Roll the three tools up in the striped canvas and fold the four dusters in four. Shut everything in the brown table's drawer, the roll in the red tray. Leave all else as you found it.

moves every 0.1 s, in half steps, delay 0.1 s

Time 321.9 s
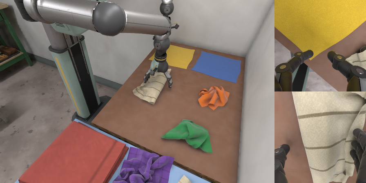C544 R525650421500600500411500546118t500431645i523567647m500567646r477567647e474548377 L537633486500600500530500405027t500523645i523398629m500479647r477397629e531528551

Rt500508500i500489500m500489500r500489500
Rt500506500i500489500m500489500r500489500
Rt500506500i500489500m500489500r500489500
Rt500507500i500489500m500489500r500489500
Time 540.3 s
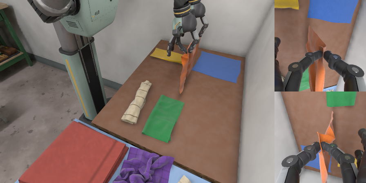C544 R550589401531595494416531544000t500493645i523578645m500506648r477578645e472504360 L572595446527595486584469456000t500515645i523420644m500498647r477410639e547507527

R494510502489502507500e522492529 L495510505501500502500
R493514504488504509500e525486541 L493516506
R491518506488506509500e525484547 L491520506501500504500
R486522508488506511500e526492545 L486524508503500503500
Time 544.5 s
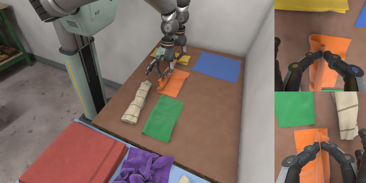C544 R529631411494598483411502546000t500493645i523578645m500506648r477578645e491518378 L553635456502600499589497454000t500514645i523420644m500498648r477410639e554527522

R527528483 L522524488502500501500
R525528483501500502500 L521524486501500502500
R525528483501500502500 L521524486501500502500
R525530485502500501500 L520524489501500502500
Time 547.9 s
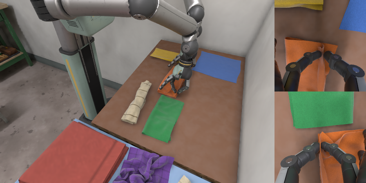C544 R548649401489598482411498546000t500491644i523588640m500508646r477586641e499539388 L567649449498600501589502454008t500518645i523411640m500492647r477407637e556537510

Ri500511491r500511492 Lt500513500i500491493r500490491
Rt500493500i500504496m500507500r500508494 Li500492493
Ri500504496m500502500 Lm500497500r500493494
Ri500504496 Li500496496r500496496
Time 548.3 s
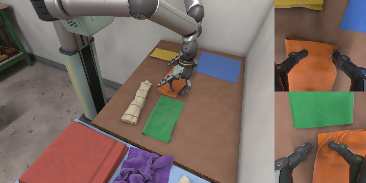C544 R548649401489598483411498546030t500476645i523599633m500523646r477601630e499539388 L567649449498600501589502454047t500533645i523401633m500468647r477401633e556537510

Ri500504496 Li500496497r500496496
Lr500499499
Lr500499499
Li500499499
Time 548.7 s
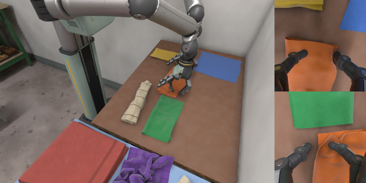C544 R548649401489598483411498546030t500475645i523598633m500523646r477603629e499539388 L567649449498600501589502454048t500534645i523398630m500468647r477397629e556537510

hold
Ri500504496
hold
hold
hold
Ri500504496
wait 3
R497502497502500499500i500504497 L503500497t500496500m500504500
R497506495505500497500 L509502494t500494500m500505500
R496508493507500496500 L516504490m500505500
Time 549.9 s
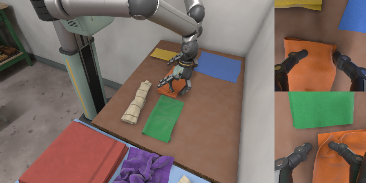C544 R548650401489598484411498546030t500475645i523598634m500523646r477603629e499539387 L568650448498600501589502454046t500533645i523398629m500469647r477397629e556537509

R497506490509500496500i500504496 L523504486t500499500m500501500
R507504486507500496500 L527504485t500495499i500501501m500507499r500501501
R516502483505500497500i500504497 L525504485t500498500i500500499m500502500r500499500
R522500482505500497500 L525504485t500496499i500501500m500504499r500500501
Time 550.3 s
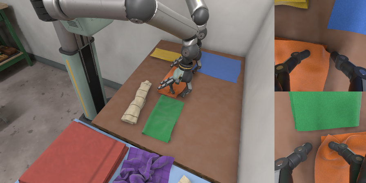C544 R550652399492599489411498546030t500475645i523599632m500523646r477603629e497540382 L573651445498600501589502454036t500528645i523398630m500474646r477398629e555538506

R522498482505500497500e499522496 L527504485t500499500i500499499m500499500
R523498484i500501499e503526505 L527500485r500501500
R521500486 L527498485i500499500
R522498488 L527500485r500499499
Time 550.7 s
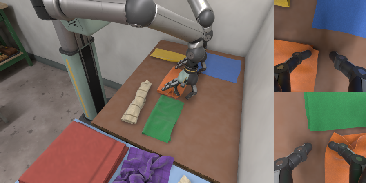C544 R555652395494599492411498546030t500475645i523603629m500523646r477603629e497543381 L580652442498600501589502454034t500527645i523397629m500475646r477399630e555540500

R524494488 L527496485
R518490489501500496500 L520490489497500497500
R512484491502500491500 L512482491496500493500
R507474494501500489500 L509474494496500493500
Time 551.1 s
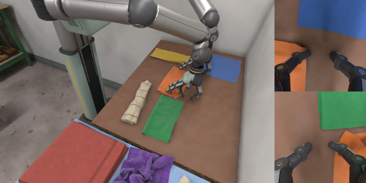C544 R560651393495600492411499546030t500475645i523602629m500523646r477603629e498545385 L586651439500600500589500454034t500527645i523397629m500475646r477397629e554541496

R503468497502500491500 L503470495496500493500
R502472499500500494500 L501472498
R500480500500500494500 L500480500499500496500
R498490501 L499490502
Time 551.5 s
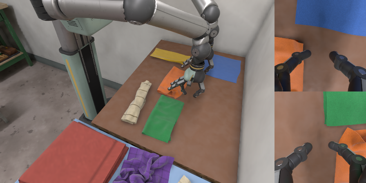C544 R562645392501600493411504546030t500475645i523602629m500523646r477603629e496540380 L587645438504600498589496454034t500527645i523397629m500475646r477397629e554537499

hold
hold
hold
R483496492t500497500m500503500 L497500505t500501500
R468496481499500498500 L499502513
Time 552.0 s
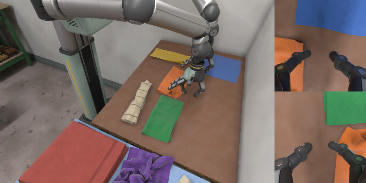C544 R562644392502600493411505546030t500475645i523602629m500523646r477603629e496539378 L587645438505600498589495454034t500527645i523397629m500475646r477397629e554537499

R453494469501500496500 L499504521501502502500
R442492461501500496500m500501500 L500506525
R439492458501500496500 L501508527501502502500
R439494458501500496500 L501508527501504502500
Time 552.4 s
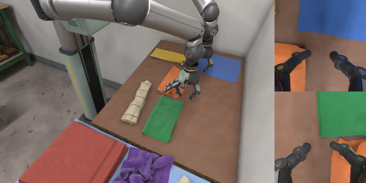C544 R554643386505600493412507546036t500473645i523602629m500526646r477603629e489536366 L588646442504600498588496453035t500527645i523397629m500475646r477397629e555537503

R440494460501500496500 L503508526
R440492460501500496500 L503508526502502501500
R438492460501500496500 L501508529502504501500
R440494462501500496500e447488454 L501508527
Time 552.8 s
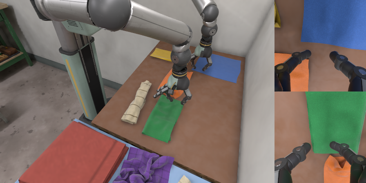C544 R541642377509599494412511546036t500472645i523602629m500526646r477603629e477533352 L588648448502600499587497451035t500527645i523397629m500475646r477397629e555538506

R452494467499500496500 L500506523e502518516
R467494477 L500504516501502502500e503520510
R480498489500500500500
hold
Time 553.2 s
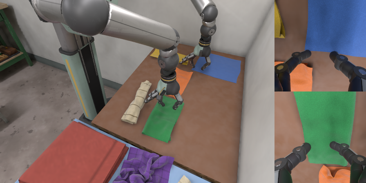C544 R531641369512599494412513546036t500472645i523602629m500526646r477603629e467531343 L589650453501600499586499449035t500527645i523397629m500475646r477397629e556540510

hold
R498498501
hold
B507500500
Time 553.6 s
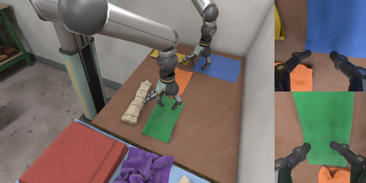C544 R530641369512599494412513546036t500472645i523602629m500526646r477603629e467531343 L589650453501600499586499449035t500527645i523397629m500475646r477397629e556540510

B518500500
B529500500
B536500499
B539500499
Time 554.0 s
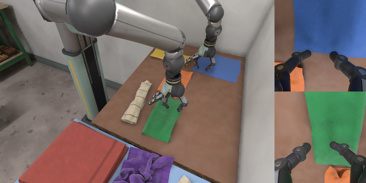C544 R538641365512599494412514546036t500472645i523602629m500526646r477603629e473531340 L597650449501600499586498449035t500527645i523397629m500475646r477397629e562540507

B536500500
B529500500
B517500500
hold
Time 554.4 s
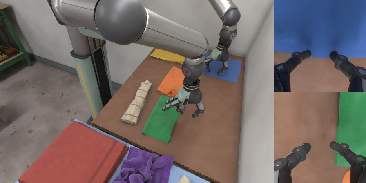C544 R552641358512599494412513546036t500472645i523602629m500526646r477603629e486531332 L610651442501600499586499449035t500528645i523397629m500475646r477397629e576540500

hold
hold
hold
hold
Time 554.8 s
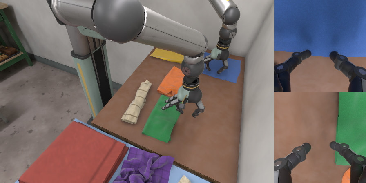C544 R551640358512599494412514546036t500472645i523602629m500526646r477603629e487530332 L609650442501600499586498449035t500528645i523397629m500475646r477397629e577540500

L502502499
hold
hold
L497500503
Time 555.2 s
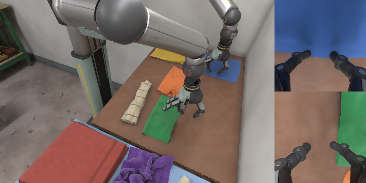C544 R551641358512599494412513546036t500472645i523602629m500526646r477603629e488531332 L610650442501600499586499449035t500528645i523397629m500475646r477397629e577540499

L499504502500498500500
L499506504
L500508506500498500500
L500508506
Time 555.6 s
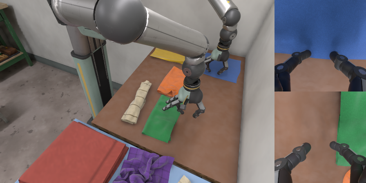C544 R551641358512599494412513546036t500472645i523602629m500526646r477603629e487531332 L610651442501600499587499450035t500528645i523397629m500475646r477397629e577541499

L499504504500498500500
hold
hold
L498500501
hold
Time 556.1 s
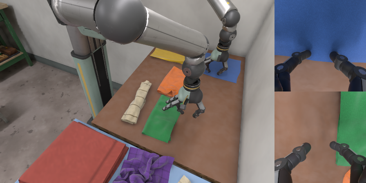C544 R551641358512599494412513546036t500472645i523602629m500526646r477603629e487531332 L610653443501600499587499451035t500528645i523397629m500475646r477397629e577542499

L498502501
L498502501
L499502502
L499502502
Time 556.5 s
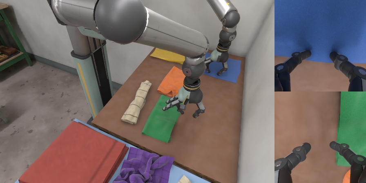C544 R551641358512599494412513546036t500472645i523602629m500526646r477603629e487531332 L610653443501600499587499451035t500528645i523397629m500475646r477397629e577542499

L498504501
hold
Lm500499501
hold
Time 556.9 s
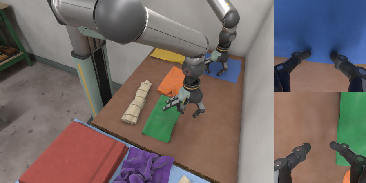C544 R551641358512599494412513546036t500472645i523602629m500526646r477603629e487531332 L611654443501600499587499451035t500527645i523397629m500475646r477397629e577543499

hold
L498502494
L500502485499500498500m500499501
L501502471m500499501
L499502457
